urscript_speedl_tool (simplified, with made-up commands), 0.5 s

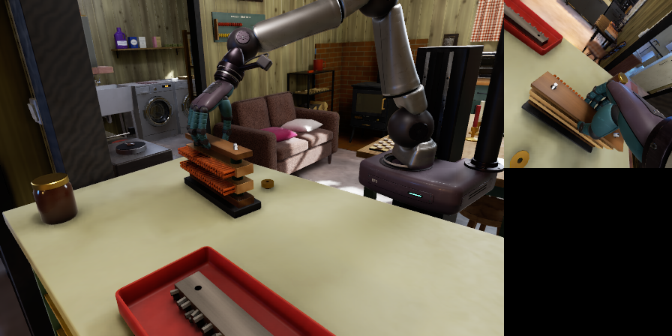R -95 201 719, 0 100 0, -74 0 -67, 37, tips 15 19 124, 21 72 125, 4 71 125, -12 69 122, -27 68 109. Base. Camera 1294, -1 35 94, 100 4 0

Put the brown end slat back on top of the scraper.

speedl(in_tool([0.000, 0.000, -0.027, 0.00, 0.00, -0.02]), a=5)
rq_move(113)
set_thumb([0.003, -0.055, 0.008])
set_index([0.000, 0.036, 0.002])
set_middle([-0.001, 0.032, 0.003])
set_ring([0.000, 0.035, 0.000])
set_little([0.002, 0.023, 0.000])
set_base([0.000, 0.000, 0.000])
